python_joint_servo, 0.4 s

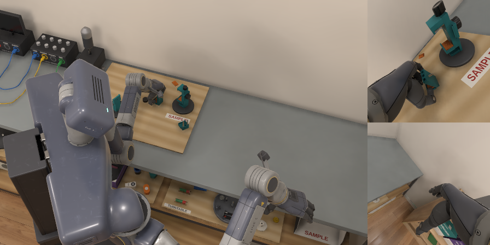R joints 52 82 -60 97 53 -99 49, 543 -292 1129, 0 0 -100, 95 -33 0, 96, tips 15 -12 123, 21 106 124, 4 106 125, -13 107 122, -28 104 102. L joints 13 18 43 92 3 -72 -26, 410 509 836, 0 0 -100, -84 -55 0, 14, tips 17 -26 107, 18 -67 108, 6 -44 64, -10 -42 58, -22 -41 52. Torso joints 615. Base. Camera 15 -701 2255, 25 57 -78, 93 -37 3
right.servo_j([0.908, 1.425, -1.043, 1.694, 0.918, -1.721, 0.858])
right.gripper.move(0.096)
right.move_thumb(0.015, -0.012, 0.123)
right.move_index(0.021, 0.106, 0.124)
right.move_middle(0.004, 0.106, 0.125)
right.move_ring(-0.013, 0.107, 0.122)
right.move_little(-0.028, 0.104, 0.102)
left.servo_j([0.233, 0.313, 0.753, 1.612, 0.055, -1.250, -0.448])
left.gripper.move(0.014)
left.move_thumb(0.017, -0.026, 0.107)
left.move_index(0.018, -0.067, 0.108)
left.move_middle(0.006, -0.044, 0.064)
left.move_ring(-0.010, -0.042, 0.058)
left.move_little(-0.022, -0.041, 0.052)
torso.move(0.615)
base.move(0.000, 0.000, 0.000)

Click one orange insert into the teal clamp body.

left.servo_j([0.233, 0.312, 0.753, 1.609, 0.055, -1.247, -0.449])
left.gripper.move(0.018)
left.move_thumb(0.017, -0.023, 0.107)
left.move_index(0.017, -0.070, 0.108)
left.move_ring(-0.010, -0.041, 0.058)
left.move_little(-0.021, -0.041, 0.052)
